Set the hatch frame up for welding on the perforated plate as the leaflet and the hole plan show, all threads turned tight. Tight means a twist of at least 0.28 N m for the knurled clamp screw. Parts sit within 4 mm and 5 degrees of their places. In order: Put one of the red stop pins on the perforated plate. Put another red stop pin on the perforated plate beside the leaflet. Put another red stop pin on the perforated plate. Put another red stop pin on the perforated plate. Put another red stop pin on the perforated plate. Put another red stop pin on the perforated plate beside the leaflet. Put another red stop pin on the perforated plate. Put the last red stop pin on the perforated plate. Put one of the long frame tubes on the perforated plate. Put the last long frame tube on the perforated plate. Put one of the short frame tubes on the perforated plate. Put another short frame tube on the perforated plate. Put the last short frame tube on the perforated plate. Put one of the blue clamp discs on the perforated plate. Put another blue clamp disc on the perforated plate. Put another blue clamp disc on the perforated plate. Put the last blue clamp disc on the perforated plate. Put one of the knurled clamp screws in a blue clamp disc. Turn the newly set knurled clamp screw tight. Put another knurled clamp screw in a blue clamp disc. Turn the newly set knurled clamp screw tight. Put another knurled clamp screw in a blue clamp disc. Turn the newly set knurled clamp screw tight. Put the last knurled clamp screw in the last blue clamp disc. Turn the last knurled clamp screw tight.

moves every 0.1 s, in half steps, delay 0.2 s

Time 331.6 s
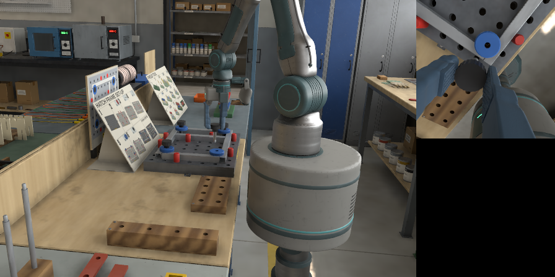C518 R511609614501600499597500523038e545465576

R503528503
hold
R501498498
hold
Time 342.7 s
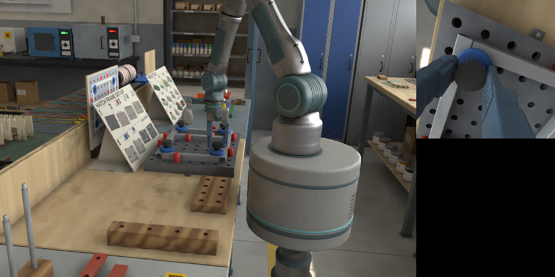C518 R503628617499600499401500515038e529476590

R516498514501628497500
R519498510502628499500
R522498507500628497500
R523498504499624497500
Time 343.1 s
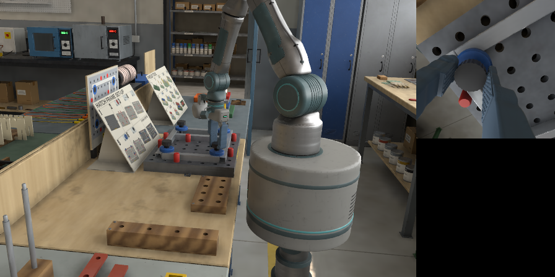C518 R505628621498600500459499591038e531476592

R518498500500602498500
R514498498500576498500
R510498498500542498500
R504498499499516498500
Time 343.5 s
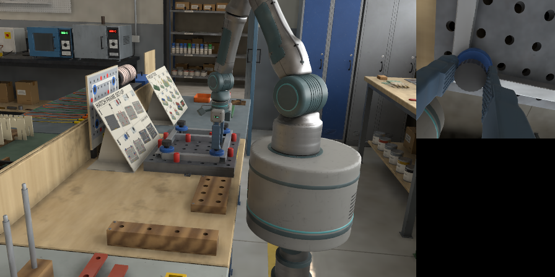C518 R509628621499600501530500595038e533476593

hold
hold
R502498499500498500510
R503498501500498500508
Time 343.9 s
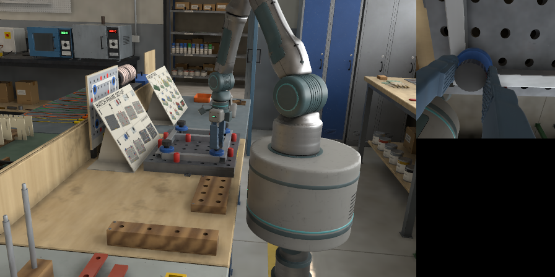C518 R509628621499600500537500593038e533476593

hold
hold
R499498498500486500500
R494498500500462500500
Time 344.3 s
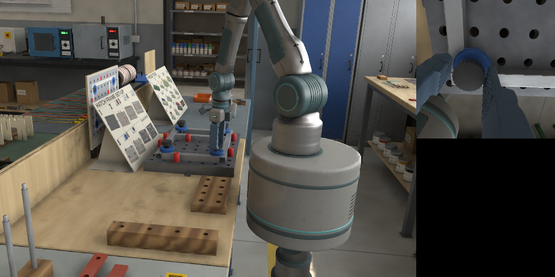C518 R509628621499600500537500593046e533476593

R487498500500430500500
R481498499500400500500
R479496495500380500500
R479496491502374500500
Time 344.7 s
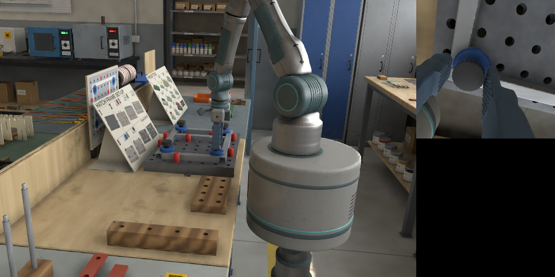C518 R508628622500600500505500600046e532476593

R482498484502372501500
R484498480499372502500
R489498477499372502500
R492498476500372500500
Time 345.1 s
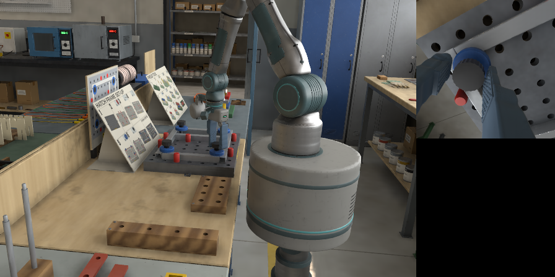C518 R503628619500600500419500559046e529477591

R497498473500372500500
R503496473500372500500
R509496476500372502500
R515498477500372500500
